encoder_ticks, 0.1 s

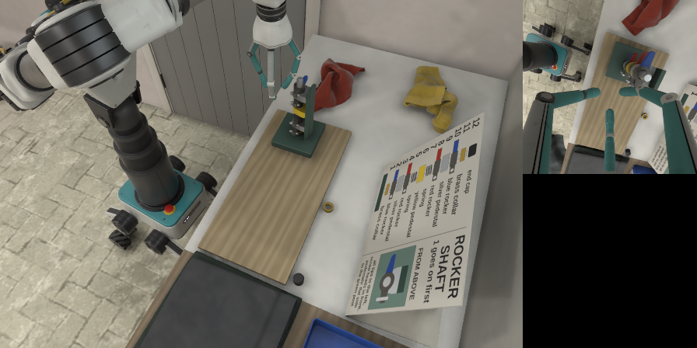R joints 130 6 -99 103 122 -79 96, 460 144 240, 1 0 -100, 100 -9 1, 36, tips 0 -25 199, 21 12 200, -21 12 199. Torso joints 281. Camera 843 -463 937, -33 45 -83, 85 53 -5
3525,2113,925,3221,3439,1150,3146,36,0,-25,199,21,12,200,-21,12,199,281

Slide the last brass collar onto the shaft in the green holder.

3507,2146,855,3197,3421,1181,3212,36,0,-24,199,21,12,200,-22,12,199,280
